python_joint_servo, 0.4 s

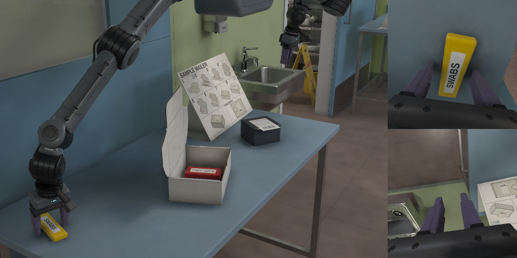R joints -67 9 68 124 -80 -22 43, 3 -518 1083, 19 0 -98, 0 100 0, 32. L joints 6 60 -64 22 -21 40 46, 174 752 868, 24 -9 -97, 33 95 0, 68. Torso joints 675. Base. Camera -749 1450 1574, 50 -78 -37, -85 -53 -2
right.servo_j([-1.165, 0.149, 1.188, 2.165, -1.400, -0.376, 0.755])
right.gripper.move(0.032)
left.servo_j([0.105, 1.054, -1.114, 0.392, -0.363, 0.703, 0.805])
left.gripper.move(0.068)
torso.move(0.675)
base.move(0.000, 0.000, 0.000)

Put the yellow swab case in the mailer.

left.servo_j([0.102, 1.058, -1.109, 0.397, -0.364, 0.700, 0.804])
left.gripper.move(0.058)
